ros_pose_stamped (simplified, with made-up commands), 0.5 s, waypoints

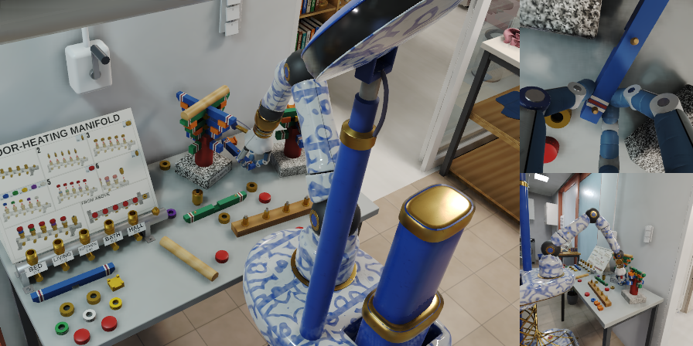R 552 -169 791, 26 0 -96, -5 -100 -2, 10, tips 0 -20 145, 5 8 142, -5 8 143. Base. Camera -528 791 1964, 56 -52 -64, -62 -78 9
pose: {position: {x: 0.5522, y: -0.1687, z: 0.7905}, orientation: {x: -0.991, y: 0.024, z: -0.133, w: 0.005}}
gripper: {position: 0.0095}
thumb: {thumb_x: 0.0000, thumb_y: -0.0200, thumb_z: 0.1452}
index: {index_x: 0.0050, index_y: 0.0077, index_z: 0.1420}
middle: {middle_x: -0.0049, middle_y: 0.0077, middle_z: 0.1426}
base: {forward: 0.0000, left: 0.0000, turn_left: 0.000}

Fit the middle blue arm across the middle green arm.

pose: {position: {x: 0.4979, y: -0.1796, z: 0.9345}, orientation: {x: -0.989, y: 0.062, z: -0.134, w: -0.014}}
gripper: {position: 0.0258}
thumb: {thumb_x: 0.0000, thumb_y: 0.0118, thumb_z: 0.1246}
index: {index_x: -0.0215, index_y: -0.0125, index_z: 0.1144}
middle: {middle_x: 0.0226, middle_y: -0.0135, middle_z: 0.1140}
